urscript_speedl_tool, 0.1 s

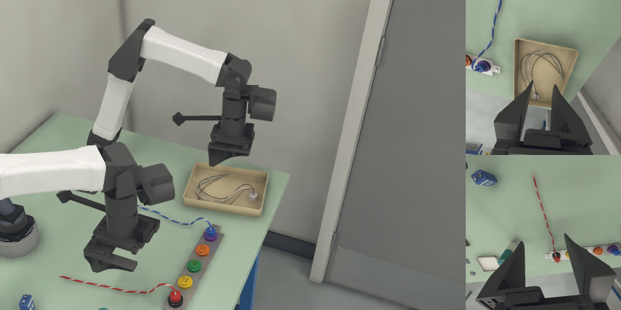R -212 835 723, -3 100 1, 30 0 95, 75. L -3 844 1057, 0 100 -1, 19 1 98, 38. Camera 955, 3 62 79, 100 -5 0

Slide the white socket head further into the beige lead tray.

speedl(in_tool([0.000, 0.000, 0.000, 0.00, 0.00, 0.00]), a=5) # right
rq_move(0) # right
speedl(in_tool([0.130, 0.009, 0.004, 0.00, 0.00, 0.00]), a=5) # left
rq_move(127) # left
